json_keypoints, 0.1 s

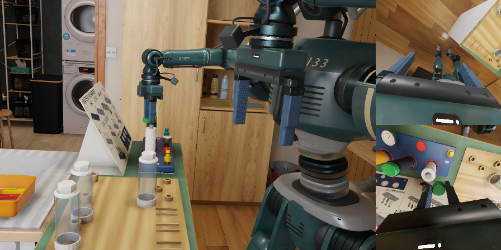R 264 -554 197, 1 0 -100, -6 100 0, 33. L 362 207 375, 0 0 -100, 0 -100 0, 110. Base. Camera 713 658 515, -43 -87 -25, -90 43 7
{"right": {"points": [262.7, -554.5, 317.4, 265.2, -580.1, 197.3, 262.1, -527.7, 197.6]}, "left": {"points": [361.6, 206.9, 494.8, 361.8, 141.9, 374.8, 361.6, 271.9, 374.8]}, "base": [0.0, 0.0, 0.000]}

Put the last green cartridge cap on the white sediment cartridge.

{"right": {"points": [244.1, -574.9, 313.4, 245.5, -598.0, 193.4, 242.7, -551.5, 193.5]}, "left": {"points": [361.9, 206.9, 494.3, 362.1, 141.9, 374.4, 361.9, 271.9, 374.3]}}
